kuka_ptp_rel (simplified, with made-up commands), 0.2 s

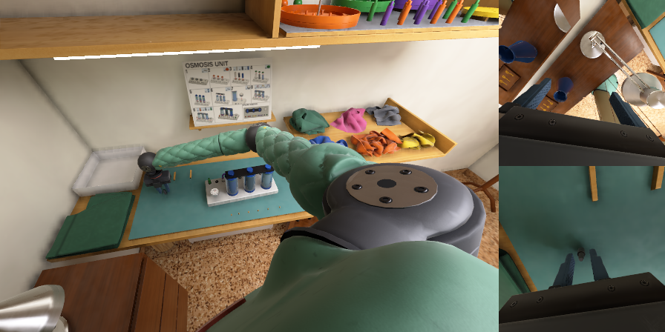R joints 61 29 -85 78 -113 75 80, 842 -122 45, 1 0 -100, -49 -87 -1, 29. L joints 26 106 -21 134 104 -84 38, 471 496 513, 0 0 -100, 0 -100 0, 110. Torso joints 920. Base. Head -43 46. Camera 122 -50 839, 50 -47 -73, -68 -73 1

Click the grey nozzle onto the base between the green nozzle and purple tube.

R: PTP_REL {A1 -0.06, A2 -0.01, A3 -0.01, A4 -0.11, A5 -0.02, A6 -0.09, A7 -0.08}
